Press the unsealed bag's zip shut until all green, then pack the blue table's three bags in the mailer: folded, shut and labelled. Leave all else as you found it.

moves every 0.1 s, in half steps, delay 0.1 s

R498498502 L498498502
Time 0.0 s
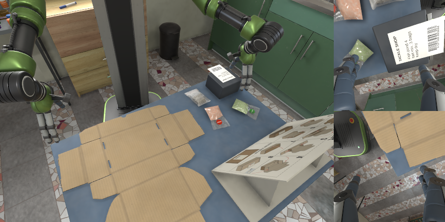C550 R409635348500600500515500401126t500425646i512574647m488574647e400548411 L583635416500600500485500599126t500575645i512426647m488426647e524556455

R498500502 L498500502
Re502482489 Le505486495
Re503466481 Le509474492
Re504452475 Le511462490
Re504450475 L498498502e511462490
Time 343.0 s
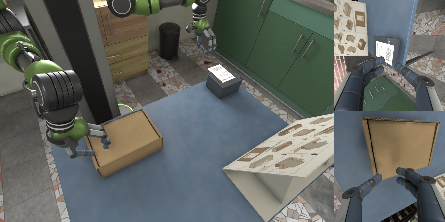C550 R452628320535593514579463549030t500476645i512523646m488523646e384572381 L553625451538567436465574557022t500520645i512481647m488482647e456574451

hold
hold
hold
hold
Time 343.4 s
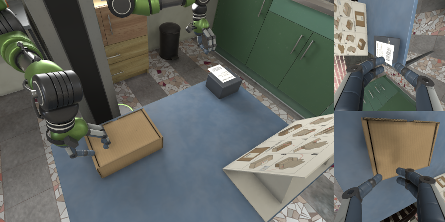C550 R452628320535593514579463549030t500476645i512523646m488523646e384572381 L553625451538567436465574557022t500520645i512481647m488482647e456574451

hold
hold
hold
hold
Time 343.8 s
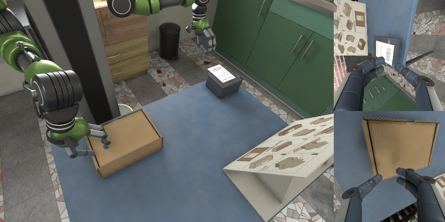C550 R452628320535593514579463549030t500476645i512523646m488523646e384572381 L553625451538567436465574557022t500520645i512481647m488482647e456574451

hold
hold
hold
L507532491487500492500
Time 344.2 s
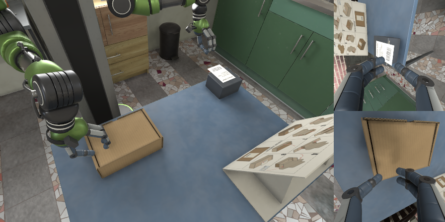C550 R452628320535593514579463549030t500476645i512523646m488523646e384572381 L553625451538567436465574557022t500520645i512481647m488482647e456574451

L515562479475500484500
L523582470469500481500
L525576468470498480500
L527554465478498487500
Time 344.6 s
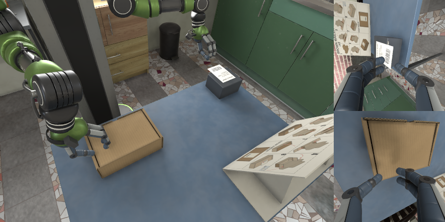C550 R452628320535593514579463549030t500476645i512523646m488523646e384572381 L555633448542557429471582549022t500520645i512481647m488482647e457574451

L523534464
L522512462495500497500
L519504465
L512498476
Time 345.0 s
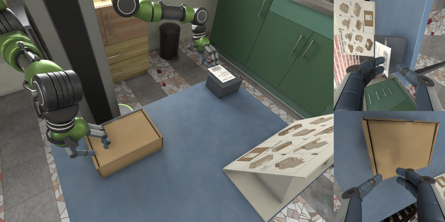C550 R452628320535593514579463549030t500476645i512523646m488523646e384572381 L560640442545547424475588540022t500520645i512481647m488482647e460574453

L504498487
hold
Lt500496500i500504500m500505500
Li500505500
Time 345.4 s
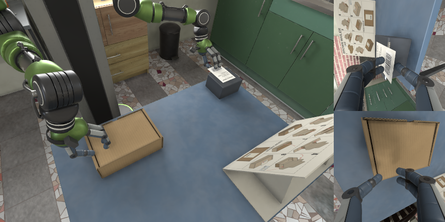C550 R452628320535593514579463549030t500476645i512523646m488523646e384572381 L562640439545547425475588541022t500520645i512481647m488482647e461574453

Lt500496500i500505500m500506500
Lt500496500i500505500m500506500
Lt500496500i500505500m500506500
Lt500496500i500505500m500506500
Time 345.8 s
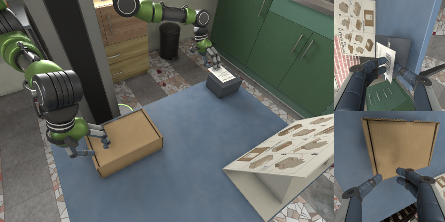C550 R452628320535593514579463549030t500476645i512523646m488523646e384572381 L562640439545547425475588541012t500515645i512487647m488488647e461574453

Lt500496501i500506500m500506500
Lt500496500i500506499
Lt500495500i500505500m500501499
Lt500498499i500502499m500503498
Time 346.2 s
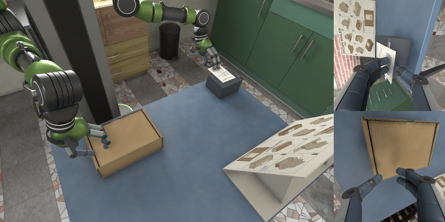C550 R452628320535593514579463549030t500476645i512523646m488523646e384572381 L562640439545547425475588541002t500511646i512492647m488492648e461574453

L500500500t500494497i500504498m500506497
Lt500491495i500508496m500509496
Lt500489495i500510496m500511496
hold
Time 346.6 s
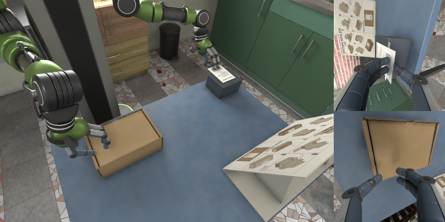C550 R452628320535593514579463549030t500476645i512523646m488523646e384572380 L562640439545547424475588540000t500510645i512493647m488493647e461574453

hold
hold
hold
hold
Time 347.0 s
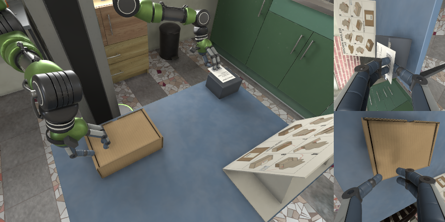C550 R452628320535593514579463549030t500476645i512523646m488523646e384572380 L562640439545547424476588540000t500509645i512493647m488494647e461574453

hold
L498482502498500498500
L496462503493500497500
L496442503491500495500
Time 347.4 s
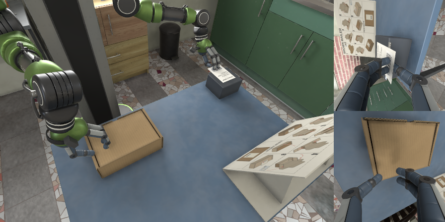C550 R452628320535593514579463549030t500476645i512523646m488523646e384572380 L562640439546547424476588540000t500509645i512494647m488494647e461574453

L497432505491500495500
L498420502493500495500
L502414498493500495500
L501410494493500495500
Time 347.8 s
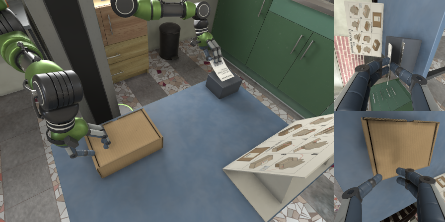C550 R452628320535593514579463549030t500476645i512523646m488523646e384572381 L562629439547542422478591536000t500507644i512495646m488495647e458574452

L501416494493500495500
L499440496
hold
hold
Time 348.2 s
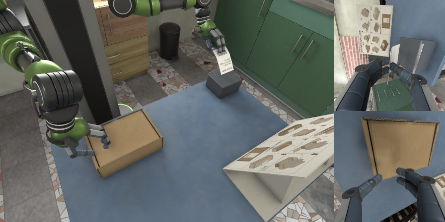C550 R452628320535593514579463549030t500476645i512523646m488523646e384572380 L562616438548539421480592533000t500507644i512495646m488495647e456574451

L498498502498500500500
hold
hold
L498498500
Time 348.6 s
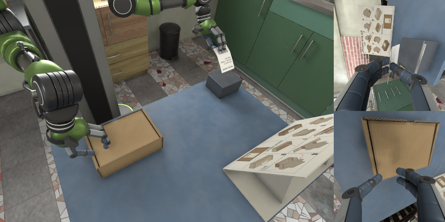C550 R452628320535593514579463549030t500476645i512523646m488523646e384572381 L562614438548538421480593532000t500507644i512495646m488495647e457574451

Lt500493497i500509495
hold
hold
hold
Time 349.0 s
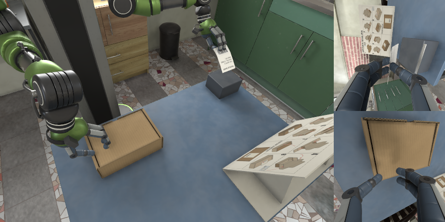C550 R452628320535593514579463549030t500476645i512523646m488523646e384572381 L562614438548538421480593532000t500508644i512495646m488495647e457574451

hold
hold
hold
hold
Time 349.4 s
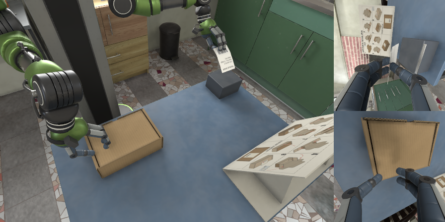C550 R452628320535593514579463549030t500476645i512523646m488523646e384572381 L562614438548538421480593532000t500508644i512495646m488495647e457574451

hold
hold
hold
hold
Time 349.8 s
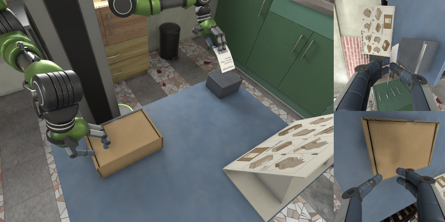C550 R452628320535593514579463549030t500476645i512523646m488523646e384572381 L562614438548538421480593532000t500508644i512495646m488495647e457574451

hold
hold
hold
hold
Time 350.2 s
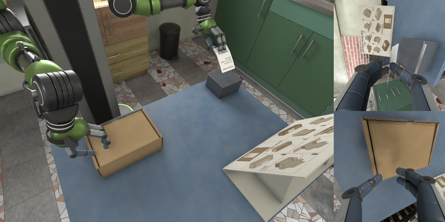C550 R452628320535593514579463549030t500476645i512523646m488523646e384572381 L562614438548538421480593532000t500508644i512495646m488495647e457574451

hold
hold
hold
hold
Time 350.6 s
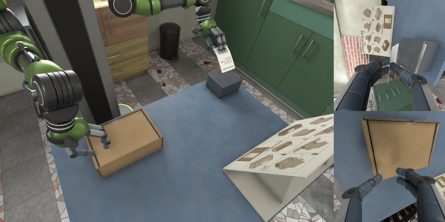C550 R452628320535593514579463549030t500476645i512523646m488523646e384572381 L562614438548538421480593532000t500508644i512495646m488495647e457574451

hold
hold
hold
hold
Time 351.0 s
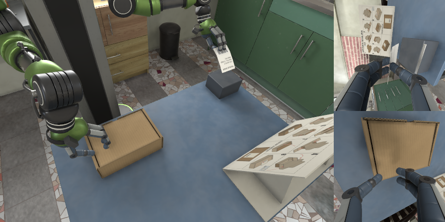C550 R452628320535593514579463549030t500476645i512523646m488523646e384572381 L562614438548538421480593532000t500508644i512495646m488495647e457574451

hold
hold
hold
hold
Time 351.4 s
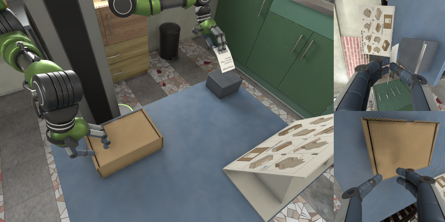C550 R452628320535593514579463549030t500476645i512523646m488523646e384572381 L562614438548538421480593532000t500508644i512495646m488495647e457574451

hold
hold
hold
Lt500494497i500508496m500510495
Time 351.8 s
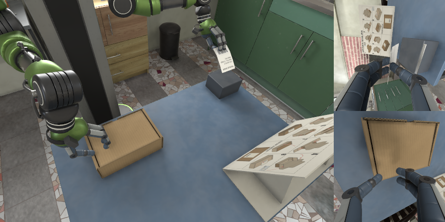C550 R452628320535593514579463549030t500476645i512523646m488523646e384572381 L562614438548538421480593532000t500508644i512495646m488495647e457574451

hold
hold
hold
hold
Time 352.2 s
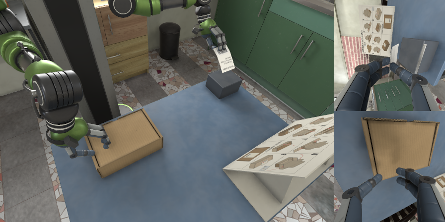C550 R452628320535593514579463549030t500476645i512523646m488523646e384572381 L562614438548538421480593532000t500508644i512495646m488496646e457574451

hold
hold
hold
hold
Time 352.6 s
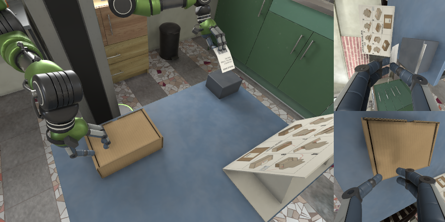C550 R452628320535593514579463549030t500476645i512523646m488523646e384572381 L562614438548538421480593532000t500508644i512495646m488496646e457574451

hold
hold
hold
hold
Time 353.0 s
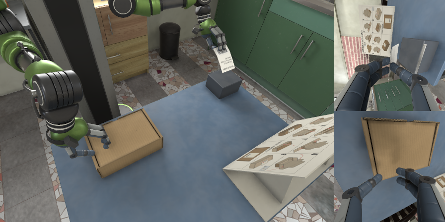C550 R452628320535593514579463549030t500476645i512523646m488523646e384572381 L562614438548538421480593532000t500508644i512495646m488496646e457574451

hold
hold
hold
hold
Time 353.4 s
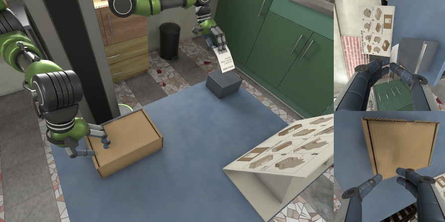C550 R452628320535593514579463549030t500476645i512523646m488523646e384572381 L562614438548538421480593532000t500508644i512495646m488496646e457574451

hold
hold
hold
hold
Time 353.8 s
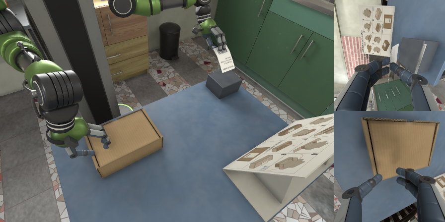C550 R452628320535593514579463549030t500476645i512523646m488523646e384572381 L562614438548538421480593532000t500508644i512495646m488496646e457574451

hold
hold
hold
L487494458513500508500
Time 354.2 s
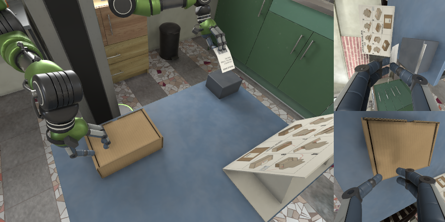C550 R452628320535593514579463549030t500476645i512523646m488523646e384572381 L562614438548538421480593532000t500508644i512495646m488496646e457574451

L476490415527500516500
L466488378538500522500
L463486370538500522500t500494498i500509496m500509496
L455488372536500521500
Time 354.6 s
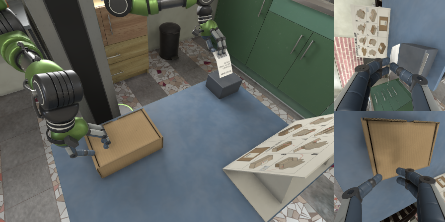C550 R452628320535593514579463549030t500476645i512523646m488523646e384572381 L560614427545551426473586543000t500508644i512495646m488496646e454573452

L446488377531500519500
L429490384527502516500
L413492390520502513500
L393494400513502508500
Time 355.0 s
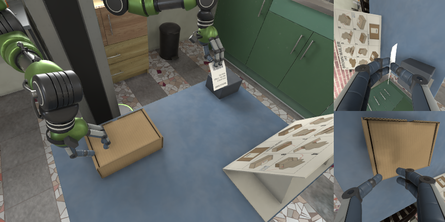C550 R452628320535593514579463549030t500476645i512523646m488523646e384572381 L551613406538569438464572559000t500508644i512495646m488496646e455573456

L377496406507500505500
L364498413
L359500416
L357500418496502501500
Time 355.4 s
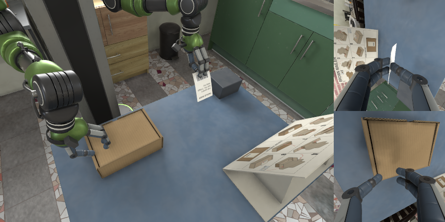C550 R452628320535593514579463549030t500476645i512523646m488523646e384572381 L532612389535575444461567564000t500508644i512495646m488496646e452573462

L357500418494502499500
L360502421489502498500
L362502423485502494500
L363504427480502491500
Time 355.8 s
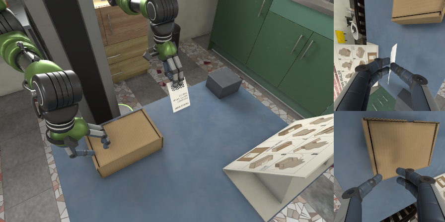C550 R452628320535593514579463549030t500476645i512523646m488523646e384572381 L509612375536573442462568563000t500508644i512495646m488496646e453572470

L365506431476500488500
L367508432471500486500
L368508434469500485500
L370508434467502483500
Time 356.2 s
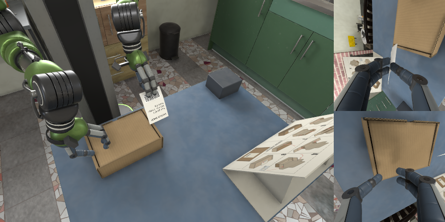C550 R452628320535593514579463549030t500476645i512523646m488523646e384572381 L487613363542563435467578554000t500508644i512495646m488496646e460571475

L374510435467502483500
L387516437471502486500
L406524442476500488500
L435530452483500493500
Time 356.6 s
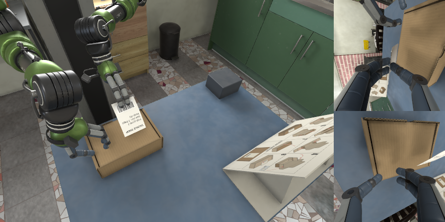C550 R452628320535593514579463549030t500476645i512523646m488523646e384572380 L466614351548546425476589539000t500508644i512495646m488496646e467572470

L462536464489502496500
L486538478496502499500
R501500504498500502500 L498540488
R512500510495500509500 L501540496
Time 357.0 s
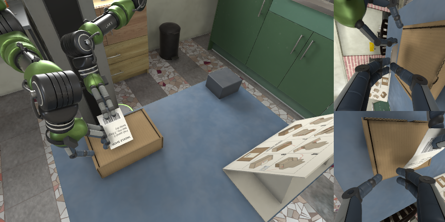C550 R452628319535593514579463549030t500476645i512523646m488523646e384572381 L458620344549538422480593532000t500508644i512495646m488496646e466573462

R528502520490500516500 L498538502502500502500
R546504531484502527500 L494536511505500503500
R559508541479502534500 L492536515509500507500
R564510544478502538500 L490536516513500508500
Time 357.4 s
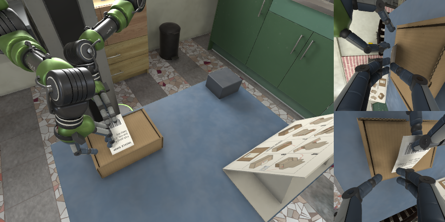C550 R455629322528596509581471551030t500476645i512523646m488523646e387571380 L458626344549539422479592533000t500508644i512495646m488496646e465574460

R562514543479502536500 L492534515516500510500
R544522533484500527500 L494526511516500510500
R526530522490500516500 L497520507513500508500
R498498500500500500500 L498498500500500500500
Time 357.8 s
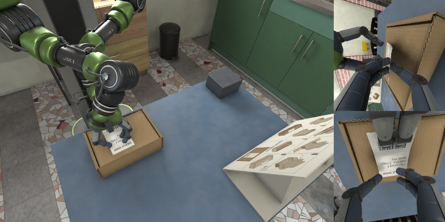C550 R465632328508600497585495552030t500476645i512523646m488523646e399567379 L457633346547547425475588540000t500508644i512495646m488496646e465574460

hold
hold
hold
hold
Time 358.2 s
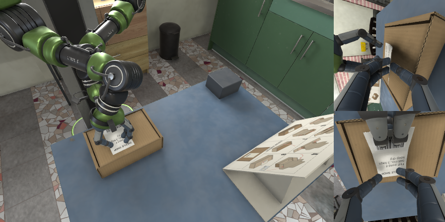C550 R465632328507600497585495552030t500476645i512523646m488523646e399567379 L456633346547547426475588540000t500508644i512495646m488496646e465574460

L500500502
hold
hold
hold
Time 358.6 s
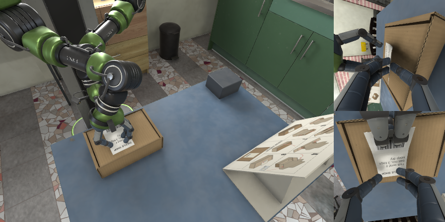C550 R465632328508600497585495552030t500476645i512523646m488523646e399567379 L457633346547547426475588540000t500508644i512495646m488496646e465574460

hold
hold
hold
hold
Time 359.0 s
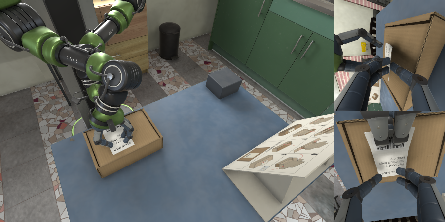C550 R465632328508600497585495552030t500476645i512523646m488523646e399567379 L456633346547547426475588540000t500508644i512495646m488496646e465574460

hold
hold
hold
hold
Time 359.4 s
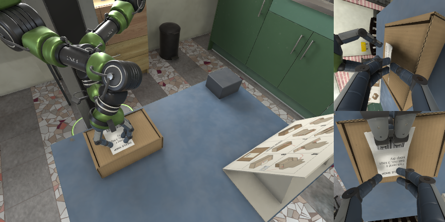C550 R465632328508600497585495552030t500476645i512523646m488523646e399567379 L457633346547547426475588540000t500508644i512495646m488496646e465574460

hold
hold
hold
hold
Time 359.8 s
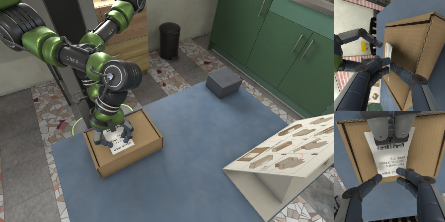C550 R465632328508600497585495552030t500476645i512523646m488523646e399567379 L457633346547547426475588540000t500508644i512495646m488496646e465574460

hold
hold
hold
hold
